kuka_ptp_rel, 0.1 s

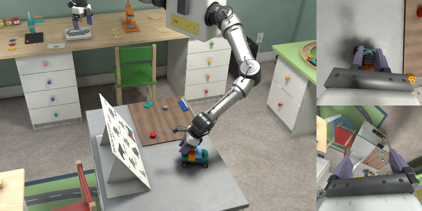R joints 95 60 -80 99 97 -97 117, 526 -347 437, 6 10 -99, -97 -22 -8, 94. L joints 57 57 -84 68 103 -44 -49, 579 440 82, 29 -33 -90, -75 -66 0, 30. Torso joints 488. Base. Camera 1530 1174 1206, -58 -55 -59, -69 72 1

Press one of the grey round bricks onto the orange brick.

L: PTP_REL {A1 -0.07, A2 -0.20, A3 0.12, A4 -0.45, A5 0.19, A6 -0.10, A7 -0.36}
L: GRIP(1.3)
